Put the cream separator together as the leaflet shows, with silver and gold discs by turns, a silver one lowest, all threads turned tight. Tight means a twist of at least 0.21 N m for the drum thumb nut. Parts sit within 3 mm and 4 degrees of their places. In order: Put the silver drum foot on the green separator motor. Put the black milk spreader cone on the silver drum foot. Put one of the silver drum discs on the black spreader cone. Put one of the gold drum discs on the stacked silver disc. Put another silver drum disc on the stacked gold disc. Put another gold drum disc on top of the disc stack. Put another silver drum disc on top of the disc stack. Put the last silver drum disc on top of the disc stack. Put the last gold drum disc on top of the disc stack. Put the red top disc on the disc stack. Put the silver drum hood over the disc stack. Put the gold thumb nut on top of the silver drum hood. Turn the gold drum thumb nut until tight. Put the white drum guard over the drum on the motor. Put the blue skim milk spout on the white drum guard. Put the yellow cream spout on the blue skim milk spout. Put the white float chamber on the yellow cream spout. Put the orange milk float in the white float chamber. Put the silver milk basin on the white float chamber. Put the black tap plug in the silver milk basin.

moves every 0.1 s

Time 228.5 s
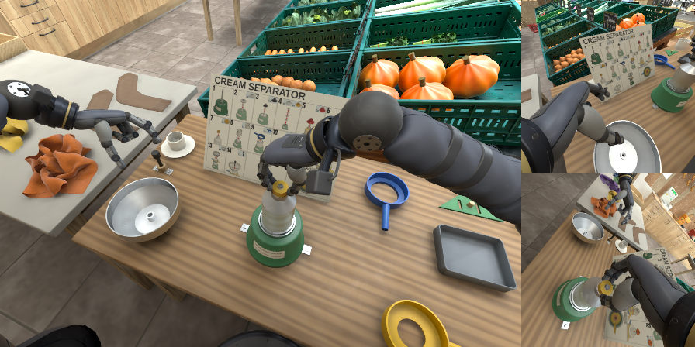C551 R509601317500600501417500556024t511525624i524564625m506565626r490540563l479539556e603579287 L426608349548581468443501418084t515503624i524403625m506404625r490460566l479460559e368561270 E509550

R501500501500529500500t506526492i498490496m500484493r500500497
R501500501500529500500t509528491i498489496m499483493l500500498
R501499501500529500500t511528491r500500497l500500498
R502499501500529500500t514528491m498482492l500500498e484497511
R502500502500528500500t516528491r500501497l500501498
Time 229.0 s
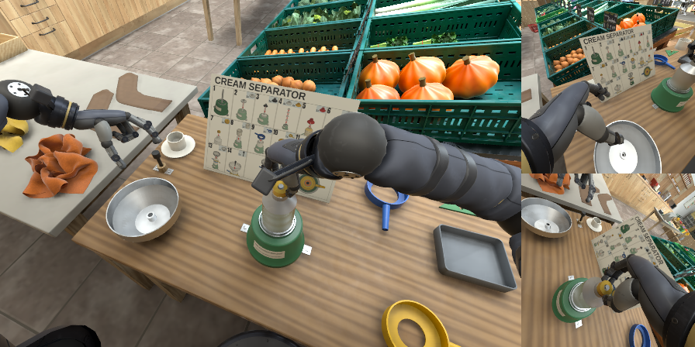C551 R509601317500600501457499590021t507527623i524563624m506563626r491540559l479540553e598580290 L426608348548581468443501418084t515503624i524403625m506404625r490460566l479460559e368561269 E509550

R501500500499522500500
R499499499499514499500t517528490i497488496m500485493l500501499
R499500499499507499500t518527491r499501499l500501499
Rt519528490i497487496
hold
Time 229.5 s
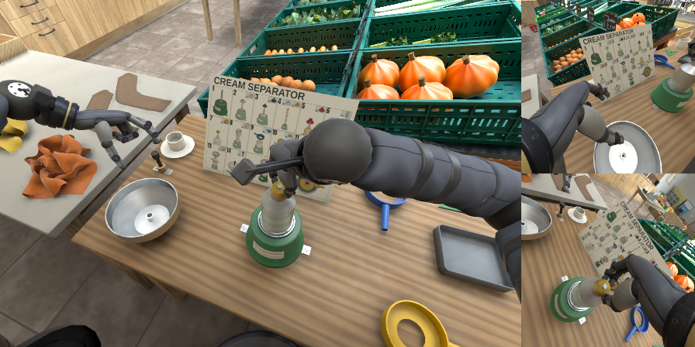C551 R510601317500600501474499597018t510528623i524564625m506558624r490542557l478542551e593579293 L426608348548581467443501418084t515503624i524403625m506404625r490460566l479460559e367561269 E509550

Rt517527490i497486495m500490495r500501499
R498500500500500500500i497484494m500493496
hold
hold
Rt516527490m499495498r500501500
Rt513523492i497486495m499496499
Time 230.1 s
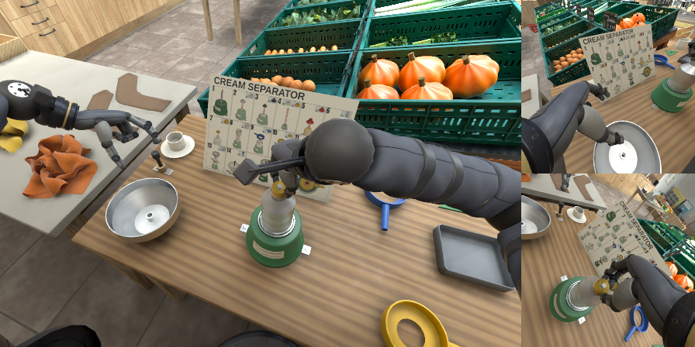C551 R510601318500600501474499597017t512528624i524564625m506556622r490543556l478542551e593579292 L426608348548581468443501418084t515503624i524403625m506404625r490460566l479460559e367561270 E509550

Rt506510498i498494499m500499500
Rt500499500i500501500m501501500r500499500
Rt500498500i500502500m501503500
Rt501498500i501503500m500504500
Rt502497500i500504500m500505500
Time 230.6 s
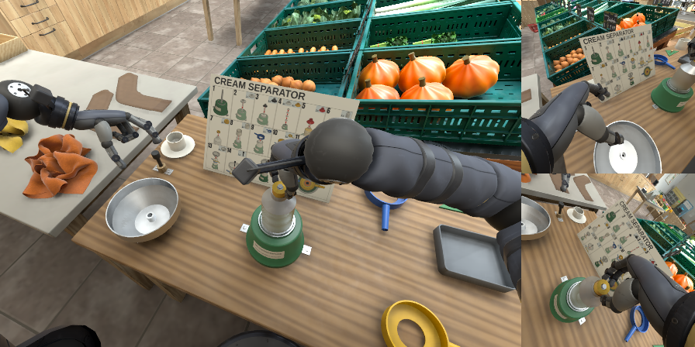C551 R510601318500600501475499597024t510524624i525567625m506559623r490542556l478542551e593579292 L426608348548581467443501418084t515503624i524403625m506404625r490460566l479460559e368561269 E509550

Rt503491500i500510500m500516501r500500503l500499501
Rt505486500i499513500m500524501r500499504l501498505
R500500499t504488500i500509500m500517502r500497504l500499504
Rt502496500i500504500m500507501r500499506l500499503 L501500500
Ri500501500l500500502
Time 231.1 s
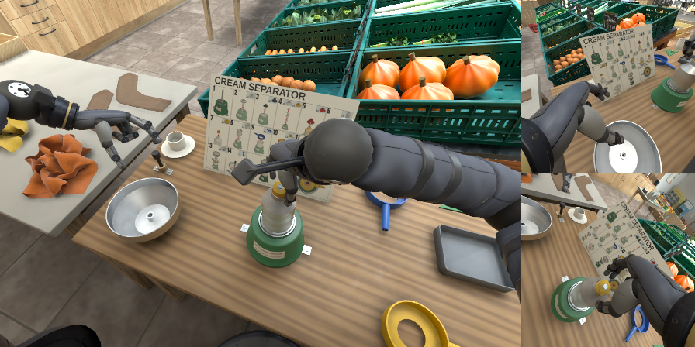C551 R510601317500600501474499597054t515511624i524580625m506581625r490540563l478540556e593579293 L427608348549581468443501418084t515503624i524403625m506404625r490460566l479460559e368561269 E509550

hold
Rr500500502l500500502
hold
Rl500500502
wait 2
R497500499500495500500t500502500l501499501
R495500498500488500500t500509500i499496500m500497500l501499500 L499500500
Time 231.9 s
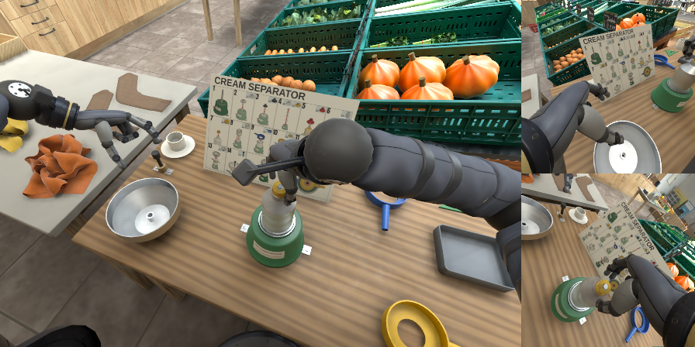C551 R509601317500600501471499596052t515513624i524580625m506581625r490540566l478540559e594579293 L427608348548581468443501418084t515503624i524403625m506404625r490460566l479460559e368561270 E509550

R497499498500479500500t500503500i500497500l500499500
R499499499500472500500t500508500i500496500m500496500
R500500499500469500500t500498500i501500500m500499500 L501499499
R500500499500468500500i500501500
R499500499500467500500
